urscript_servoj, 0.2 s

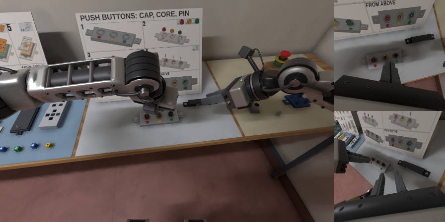R joints 51 61 -60 118 -97 47 1, 445 -124 112, 34 66 -67, 77 -61 -20, 26. L joints 72 25 -82 113 -128 88 70, 435 20 85, 40 -11 -91, -28 -96 -1, 2. Torso joints 379. Base. Head 0 50. Camera 117 0 445, 64 0 -77, 0 -100 0
servoj([0.8882, 1.0677, -1.0422, 2.0641, -1.6935, 0.8205, 0.0163]) # right
rq_move(196) # right
servoj([1.2607, 0.4299, -1.4381, 1.9785, -2.2385, 1.5385, 1.2183]) # left
rq_move(251) # left
set_torso([0.379])
set_base([0.000, 0.000, 0.0000])
set_head([0.0003, 0.8722])

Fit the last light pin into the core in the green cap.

servoj([0.9342, 1.0920, -1.0501, 2.1092, -1.8126, 0.9356, 0.2292]) # right
servoj([1.2284, 0.3952, -1.4715, 1.9169, -2.2712, 1.4494, 1.1301]) # left
rq_move(255) # left
set_base([0.000, 0.000, -0.0001])
